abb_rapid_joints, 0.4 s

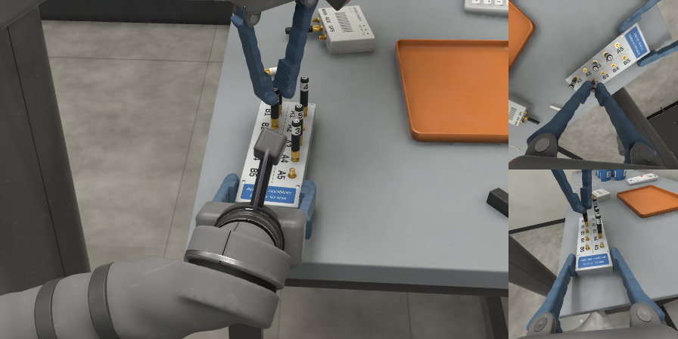R joints 20 23 -24 102 -121 109 -103, 404 -22 24, -28 86 -42, 95 31 0, 69. L joints 112 30 -118 130 -107 77 -136, 357 93 82, 0 0 -100, -50 -87 0, 8. Camera 694 -627 604, -35 69 -63, 90 45 -1
T_ROB_R: MoveAbsJ [19.7,23.4,-23.9,101.9,-121.2,108.7,-103.1], vmax, fine, tool0;
T_ROB_R: g_MoveTo 68.9;
T_ROB_L: MoveAbsJ [112.3,29.5,-118.0,130.5,-106.8,77.0,-136.3], vmax, fine, tool0;
T_ROB_L: g_MoveTo 8.2;

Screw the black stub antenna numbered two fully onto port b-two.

T_ROB_R: g_MoveTo 59.1;
T_ROB_L: MoveAbsJ [112.3,29.6,-117.9,130.5,-106.7,77.0,-136.4], vmax, fine, tool0;
T_ROB_L: g_MoveTo 23.2;
